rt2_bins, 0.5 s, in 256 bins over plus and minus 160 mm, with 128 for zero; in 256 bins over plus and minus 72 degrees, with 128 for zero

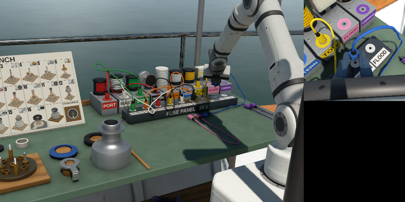R 725 -253 964, 54 -46 -70, -65 -76 0, 16. Camera -517 771 1429, 82 -46 -34, -48 -88 3

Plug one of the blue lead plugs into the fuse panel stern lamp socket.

0 129 128 128 128 128 128 254
